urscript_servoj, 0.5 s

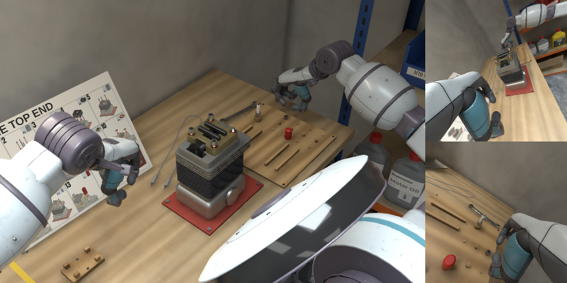R joints 47 74 6 87 77 -68 -6, 698 -722 867, 1 0 -100, 100 2 1, 11, tips 24 36 133, 26 81 136, 8 54 92. L joints 133 39 -76 119 91 -69 23, 617 -44 1047, 1 0 -100, -49 87 0, 12, tips 24 -35 134, 26 -81 136, 9 -54 93. Torso joints 289. Base. Camera -30 322 1786, 55 -53 -65, -70 -71 -1
servoj([0.8225, 1.2970, 0.0972, 1.5110, 1.3418, -1.1942, -0.1111]) # right
rq_move(231) # right
set_thumb([0.024, 0.036, 0.133]) # right
set_index([0.026, 0.081, 0.136]) # right
set_middle([0.008, 0.054, 0.092]) # right
servoj([2.3268, 0.6817, -1.3199, 2.0752, 1.5802, -1.2099, 0.3951]) # left
rq_move(229) # left
set_thumb([0.024, -0.035, 0.134]) # left
set_index([0.026, -0.081, 0.136]) # left
set_middle([0.009, -0.054, 0.093]) # left
set_torso([0.289])
set_base([0.000, 0.000, 0.0000])

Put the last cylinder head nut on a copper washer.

servoj([0.8199, 1.2940, 0.0907, 1.4993, 1.3202, -1.1837, -0.0938]) # right
set_thumb([0.024, 0.035, 0.133]) # right
servoj([2.3272, 0.6808, -1.3203, 2.0746, 1.5806, -1.2107, 0.3953]) # left
set_thumb([0.024, -0.034, 0.134]) # left
